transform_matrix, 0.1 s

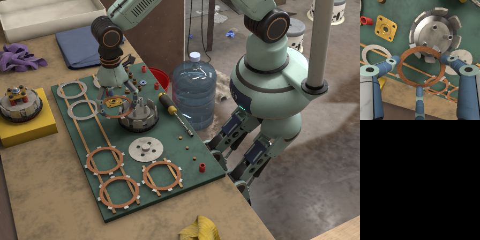R 531 12 123, 1 0 -100, 3 100 0, 94, tips 0 -54 147, 48 27 147, -49 27 147. Base. Camera 785 989 940, -33 -67 -67, -90 44 0
matrix: -0.999 0.033 0.007 0.531 0.033 0.999 0.002 0.012 -0.007 0.002 -1.000 0.123; gripper: 0.094; thumb: 0.000 -0.054 0.147; index: 0.048 0.027 0.147; middle: -0.049 0.027 0.147
base: 0.000 0.000 0.000

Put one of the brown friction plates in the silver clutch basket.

matrix: -0.999 0.032 -0.001 0.486 0.032 0.999 0.002 0.012 0.001 0.002 -1.000 0.122; gripper: 0.080; thumb: 0.000 -0.044 0.147; index: 0.032 0.019 0.146; middle: -0.033 0.020 0.146
